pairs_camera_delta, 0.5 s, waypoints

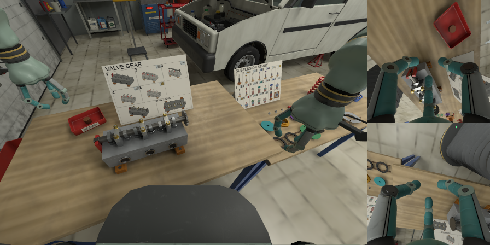R 307 49 403, 0 67 74, -100 4 -4, 40, tips 0 -28 146, 25 14 147, -24 14 147. L -460 -79 494, -1 65 76, -48 -67 56, 46, tips 0 31 147, 27 -15 147, -27 -16 146. Base. Head 0 48. Camera 1422, 0 -67 -74

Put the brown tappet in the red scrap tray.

R: position x=+0 y=+0 z=+0 rotation rx=+0.3 ry=+0.2 rz=+0.3 grip=+1 thumb thumb_x=+0 thumb_y=+0 thumb_z=+0 index index_x=-1 index_y=-1 index_z=+0 middle middle_x=+1 middle_y=+0 middle_z=+0 | L: position x=+6 y=-1 z=-16 rotation rx=-0.9 ry=+0.4 rz=-0.2 grip=-1 thumb thumb_x=+0 thumb_y=-1 thumb_z=+0 index index_x=+1 index_y=-1 index_z=+0 middle middle_x=+0 middle_y=+0 middle_z=+0 | base forward=+0 left=+0 turn_left=-0.1 | head pan=-0.1 tilt=-0.1
